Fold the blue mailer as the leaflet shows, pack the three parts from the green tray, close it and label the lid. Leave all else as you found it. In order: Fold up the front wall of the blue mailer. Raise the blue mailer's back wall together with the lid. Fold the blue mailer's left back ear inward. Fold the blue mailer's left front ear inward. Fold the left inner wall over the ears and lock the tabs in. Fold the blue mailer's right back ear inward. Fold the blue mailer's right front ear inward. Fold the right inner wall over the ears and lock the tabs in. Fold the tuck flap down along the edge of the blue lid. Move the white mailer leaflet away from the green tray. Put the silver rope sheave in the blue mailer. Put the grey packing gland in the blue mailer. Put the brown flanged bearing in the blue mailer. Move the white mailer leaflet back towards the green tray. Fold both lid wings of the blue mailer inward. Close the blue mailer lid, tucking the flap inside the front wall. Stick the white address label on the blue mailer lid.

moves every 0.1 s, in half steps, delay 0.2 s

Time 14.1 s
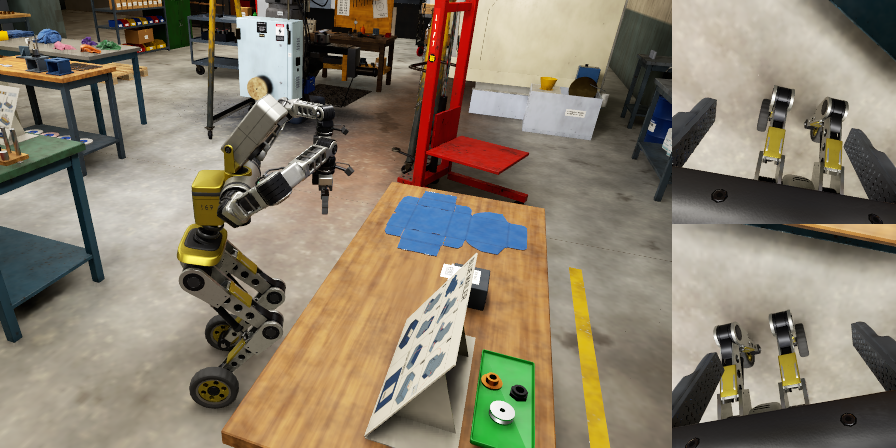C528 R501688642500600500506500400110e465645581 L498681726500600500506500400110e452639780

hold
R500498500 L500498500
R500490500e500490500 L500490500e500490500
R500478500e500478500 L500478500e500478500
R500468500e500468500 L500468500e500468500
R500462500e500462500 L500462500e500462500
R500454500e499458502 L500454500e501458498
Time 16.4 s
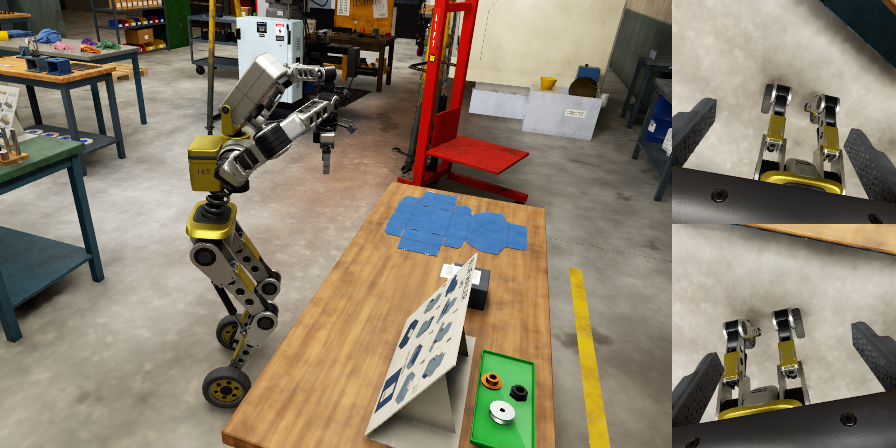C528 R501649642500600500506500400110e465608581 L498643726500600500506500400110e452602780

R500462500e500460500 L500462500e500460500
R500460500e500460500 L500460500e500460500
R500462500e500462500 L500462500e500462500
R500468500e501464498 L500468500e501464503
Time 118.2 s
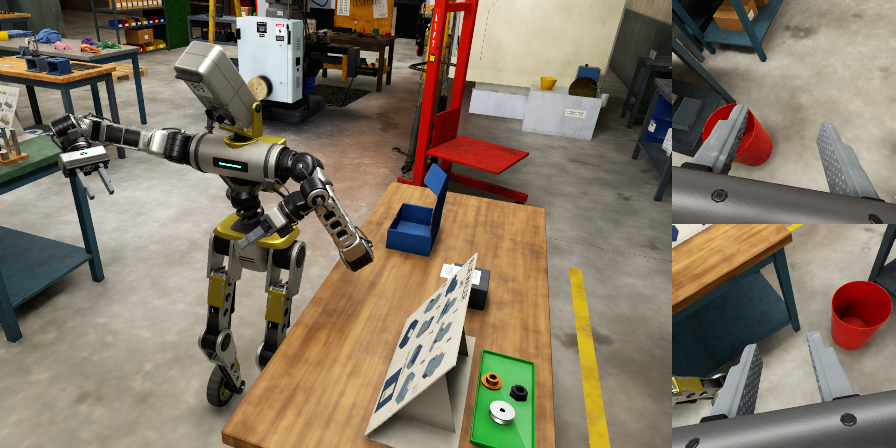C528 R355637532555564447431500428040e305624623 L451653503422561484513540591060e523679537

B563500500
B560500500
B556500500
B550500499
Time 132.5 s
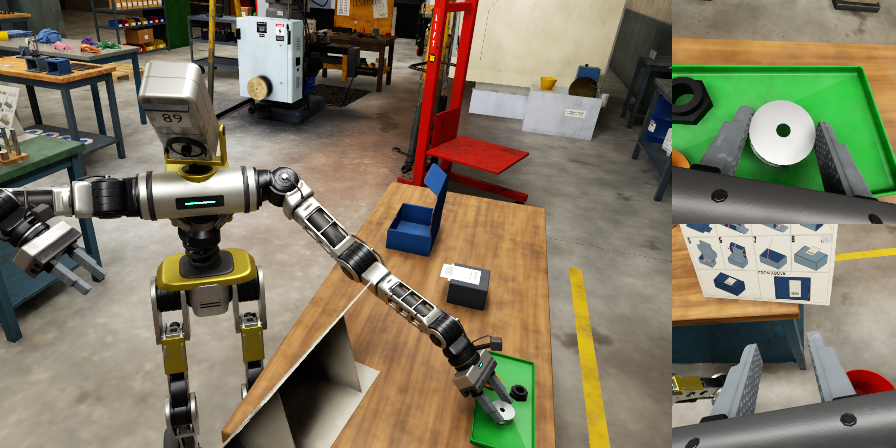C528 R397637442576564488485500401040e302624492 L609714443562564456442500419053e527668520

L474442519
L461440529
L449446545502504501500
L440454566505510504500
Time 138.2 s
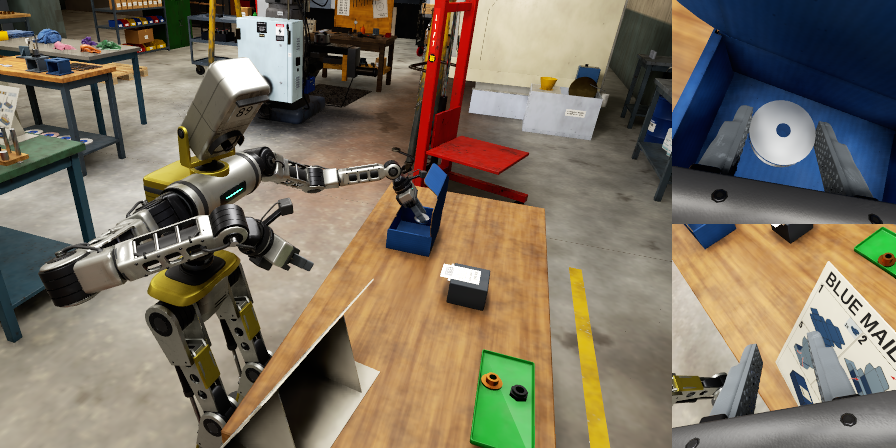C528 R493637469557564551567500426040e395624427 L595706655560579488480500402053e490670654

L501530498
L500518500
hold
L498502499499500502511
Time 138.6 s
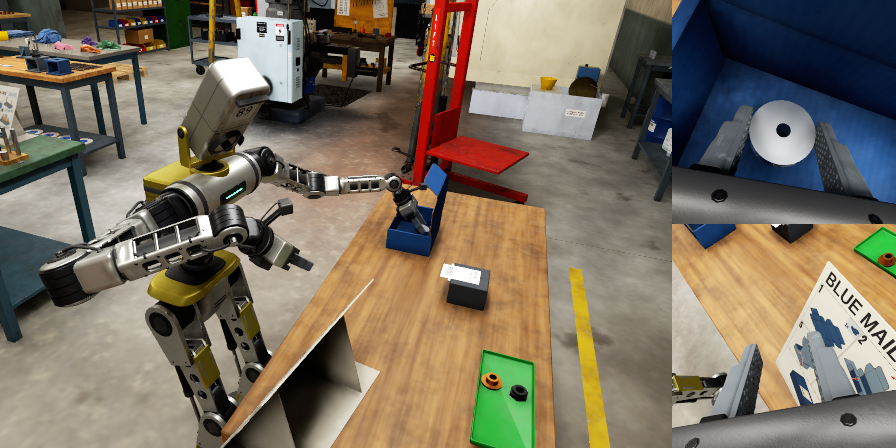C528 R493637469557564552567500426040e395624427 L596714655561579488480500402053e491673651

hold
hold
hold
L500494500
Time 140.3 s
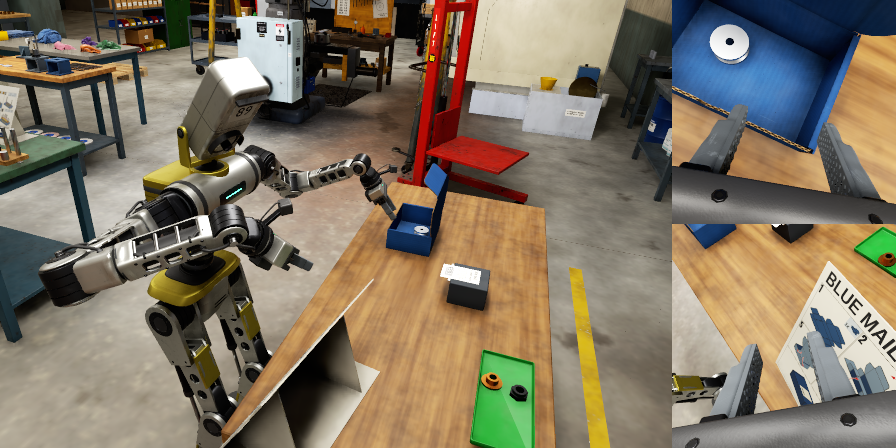C528 R493637469557564552567500426040e395624427 L562690635559581495491501400061e469677660

hold
hold
B500500495
B500500486
B500500476
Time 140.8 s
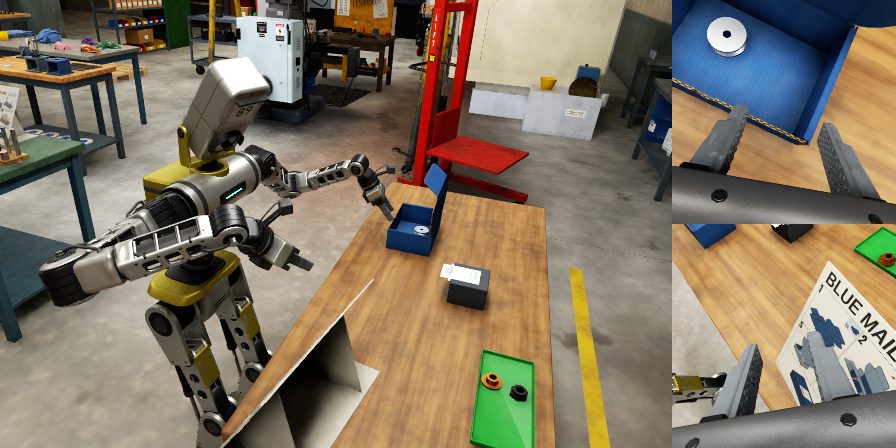C528 R493637469557564552567500426040e395624427 L561690634559581495491500400061e468678660

R498500499 L501498498 B500500466
B500500457
L501500498 B500500450
R499500497 B500500443
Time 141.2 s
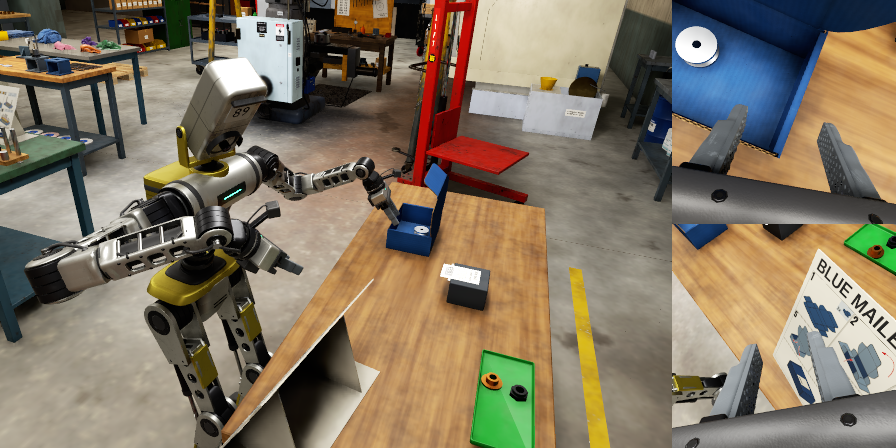C528 R485637463561564546561500420040e381624430 L568690622558581490482500402061e479678654

B500500436
B500500430
L499500497 B500500426
B500500424
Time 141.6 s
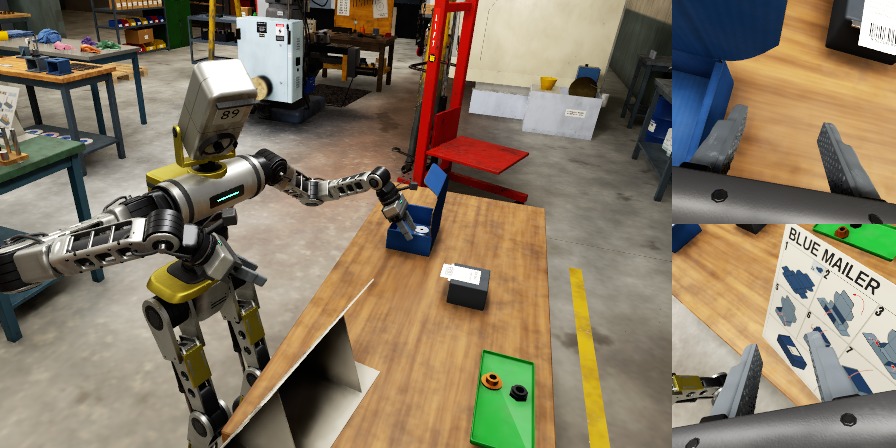C528 R470637453568564536547500412040e364624437 L576690597556581481467500406061e492678644

B500500423
B500500422
B500500422
B500500424
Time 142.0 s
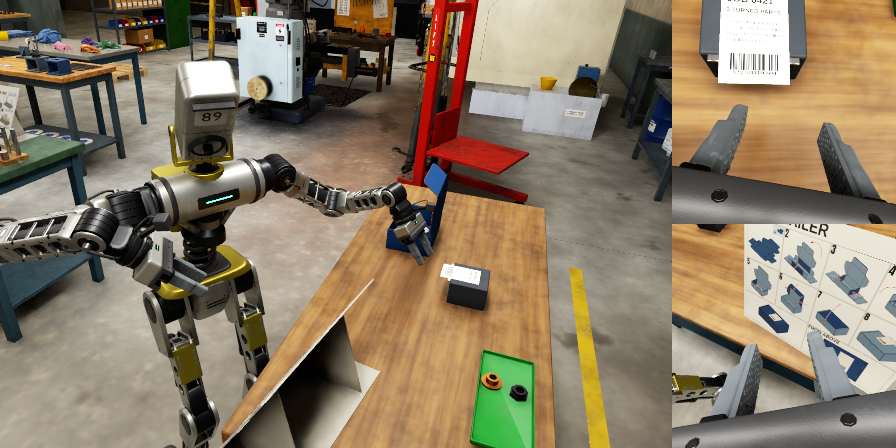C528 R444637443574564520526500403040e337624452 L581690558550581469446500416061e511677624

B500500428
B500500433
B500500439
B500500445
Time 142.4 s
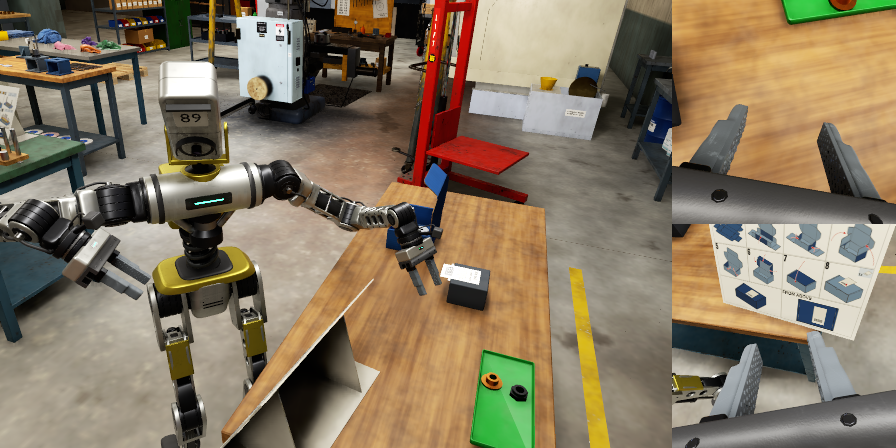C528 R417637440577564502502500400040e315624474 L577690520541581458428501431061e524677600

L502500501 B500500452
L501500503 B500500461
R502500501 B500500470
B500500480
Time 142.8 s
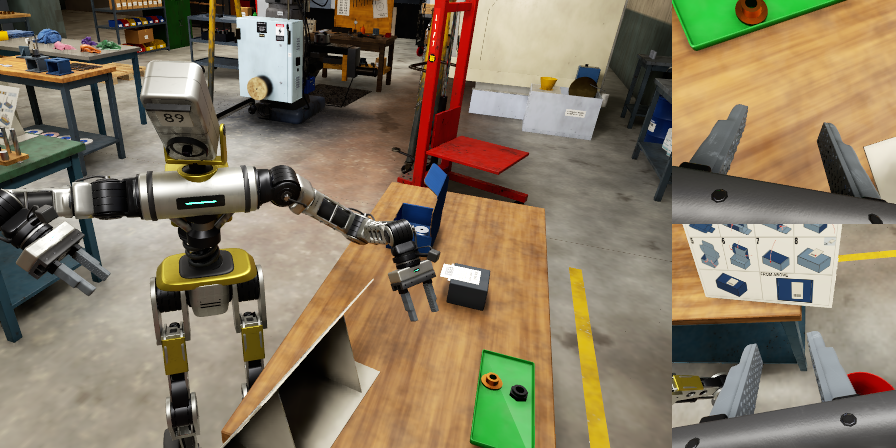C528 R396637442576564488485500401040e302624492 L568690492533581451417501444061e530677581

L502500501 B500500489
R503500499 L501500503
hold
hold
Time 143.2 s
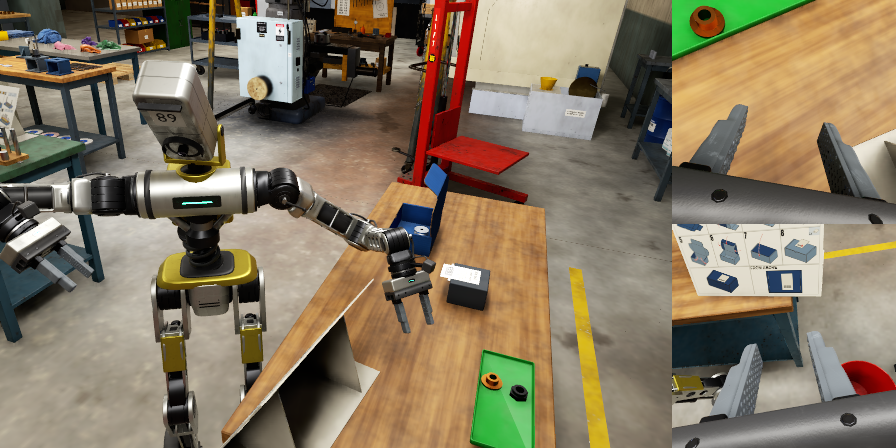C528 R389637443575564483478500402040e298624500 L563690482530581449413501450061e531678573

hold
L518504493499494497500
L541510485495486496500
L571518472492476492500
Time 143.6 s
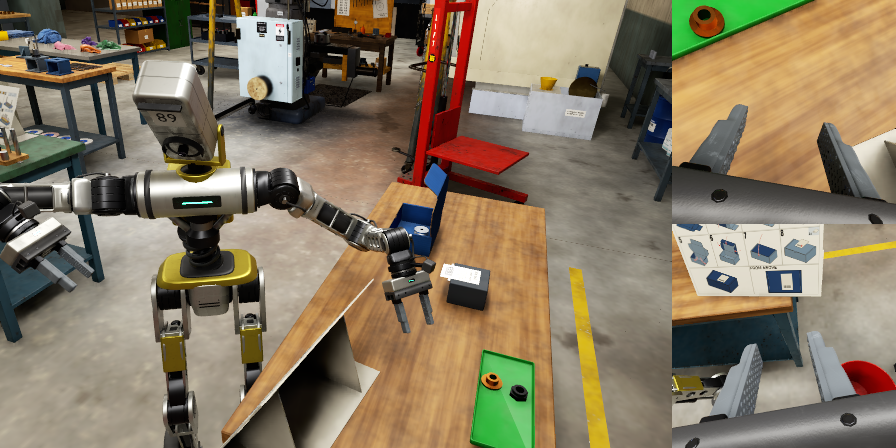C528 R389637443575564483478500402040e298624500 L564690483530581449414501450061e531678573

L597524464490466489500
L612526460488462488500
L614528459486460487500
L612526460486460487500
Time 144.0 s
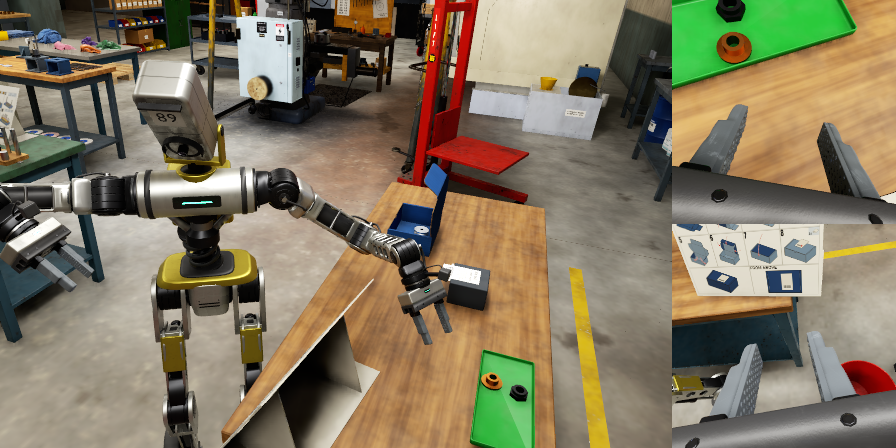C528 R389637443575564483478500402040e298624500 L581695476545575452426502433061e533678564

L605524461488462488500
L580518472491472490500
L549512482494482493500
L524504491
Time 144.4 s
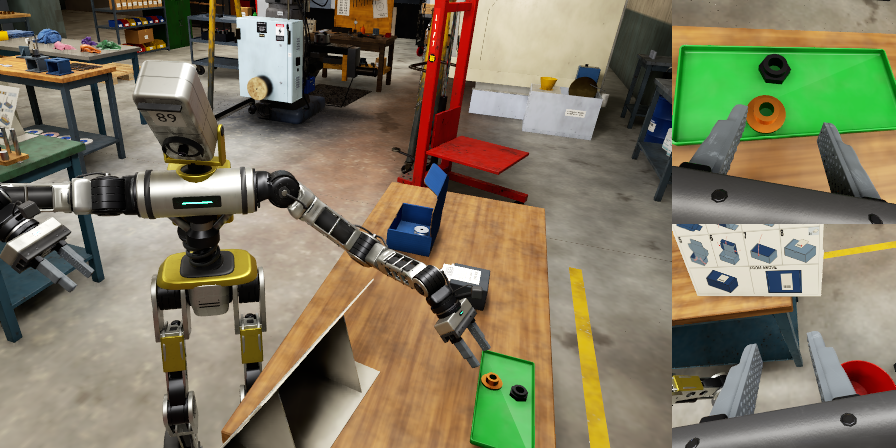C528 R389637443575564483478500402040e298624500 L603700468562568461446501416061e533678551

L506500496499498497500
L500500500
hold
L503502499
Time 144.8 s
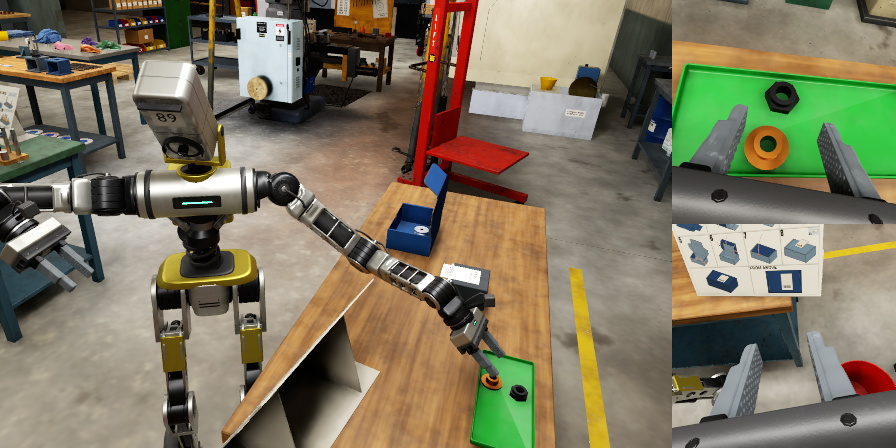C528 R389637443575564483478500402040e298624500 L610702466567565464453500412061e533678544

L514514493
L528526486
L542538479500498500500
L548546475
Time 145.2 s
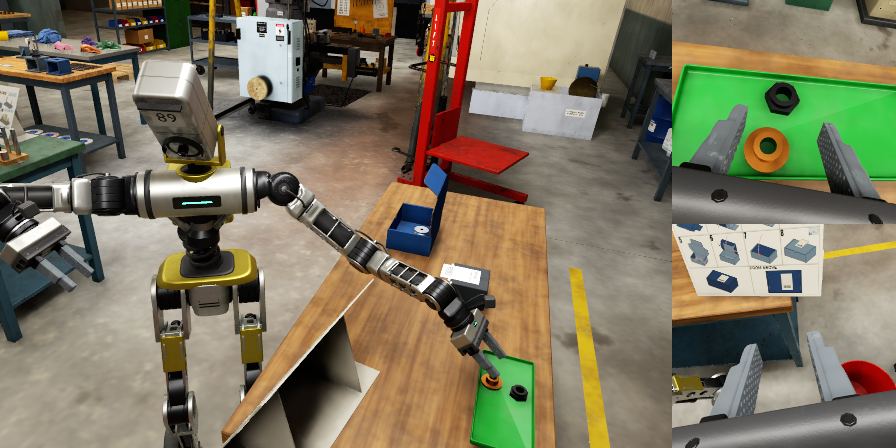C528 R389637443575564483478500402040e298624500 L611703465568564464453500412061e532678543

L543542477
L532532481
L523522488
L514512493
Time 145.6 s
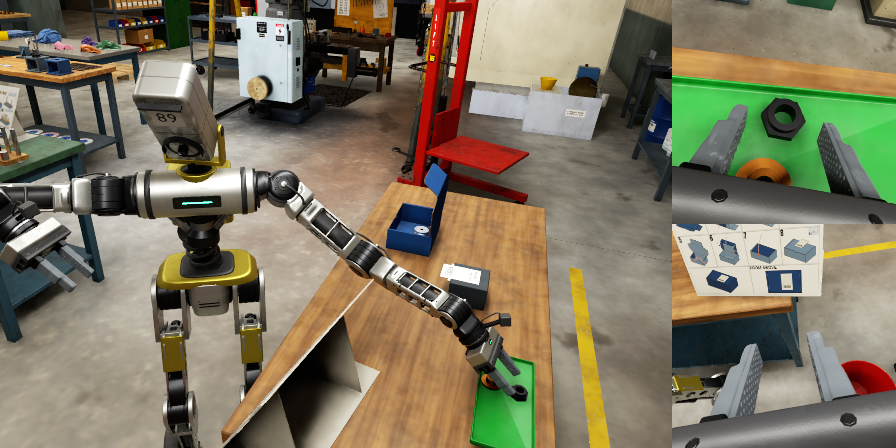C528 R389637443575564483478500402040e298624500 L621712460568565465454500411061e532672530

L506506496
L501502498500500500460
L500500500500500500460
L499500502500500500460
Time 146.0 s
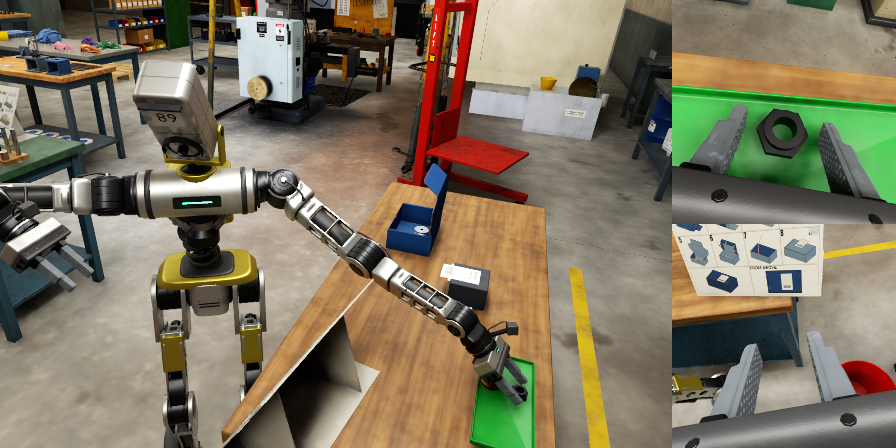C528 R389637443575564483478500402040e298624500 L624715459568564465453500411061e532666523

L499500502500500500490
L500496500500500500490
L500480500500500500490
L497458503
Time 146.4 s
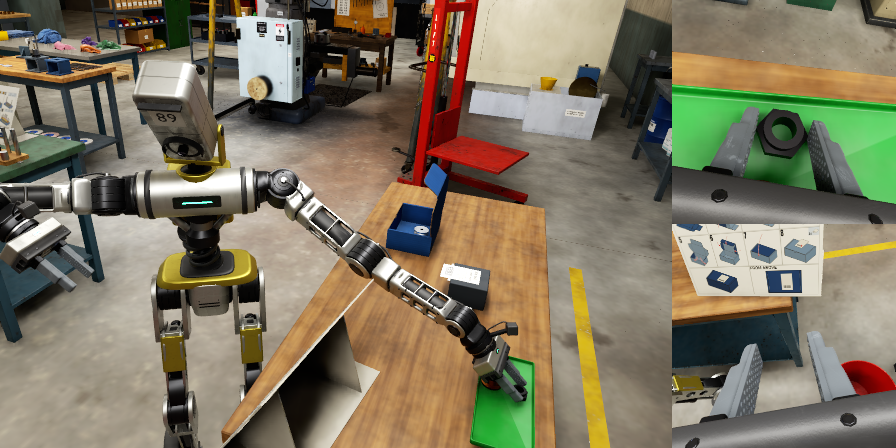C528 R389637443575564483478500402040e298624500 L624715459568564465453500412043e532667523

L483446510
L469440517
L455440524499502502500
L435446533501508503500
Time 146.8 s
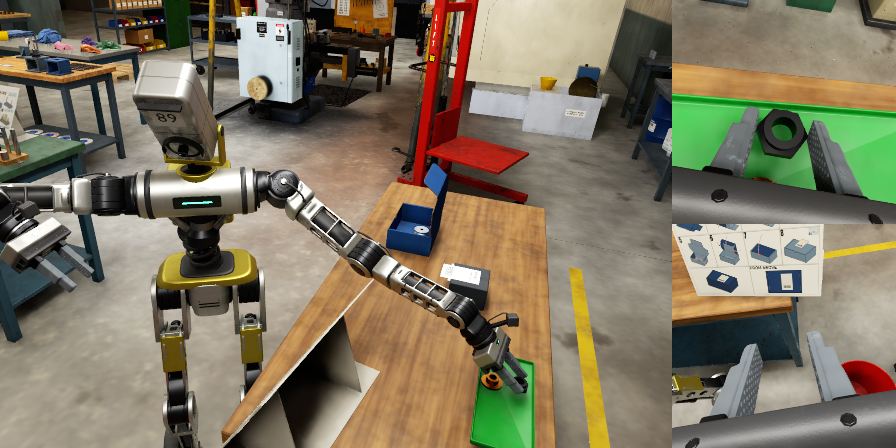C528 R389637443575564483478500402040e298624500 L621706460568564465453501412043e533672532

L419454541503516503500
L404468545506526507500
L391480548509532510500
L386486550510536511500
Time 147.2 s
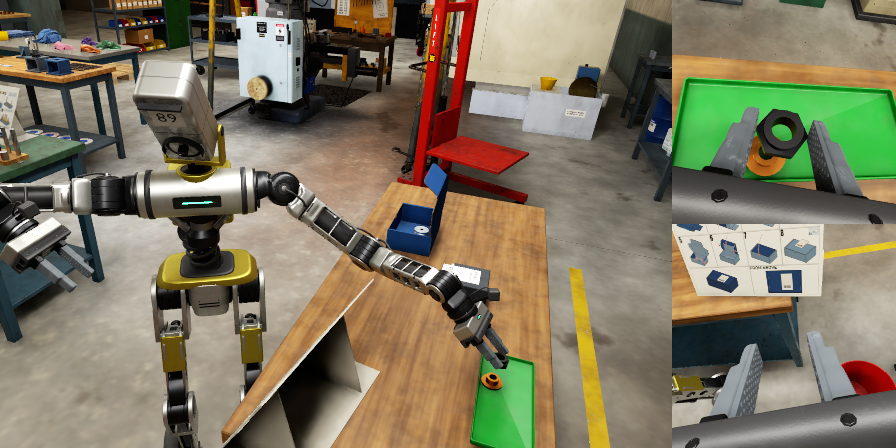C528 R389637443575564483478500402040e298624500 L606695468563566460446501416043e534677552

L385488552510538511500
L388490551510538511500
L394490547510534511500
L420492537509526509500
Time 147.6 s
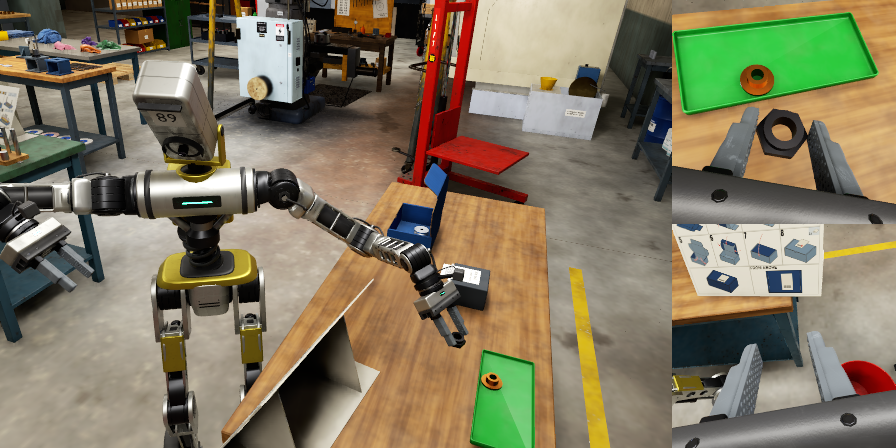C528 R389637443575564483478500402040e298624500 L584692478548573451427501431043e533678567

L449494526506518507500
L475498511
L492500503
hold
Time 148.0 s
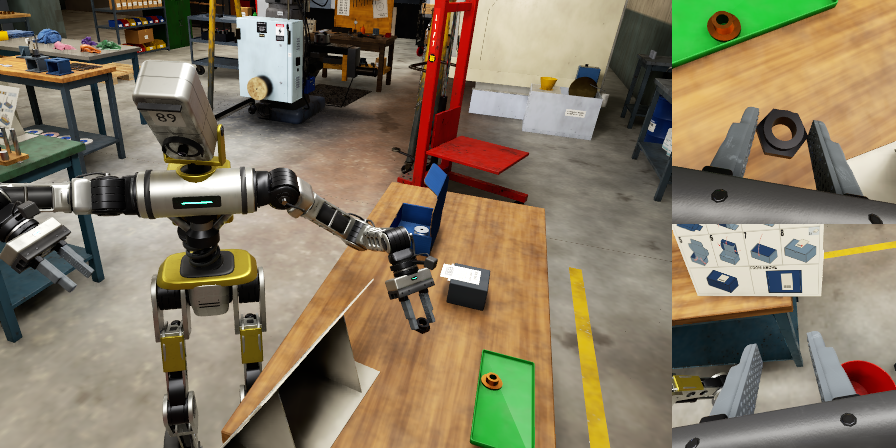C528 R389637443575564483478500402040e298624500 L566690486532579448415500448043e529679577

hold
hold
B500500505
B500500514
B500500525
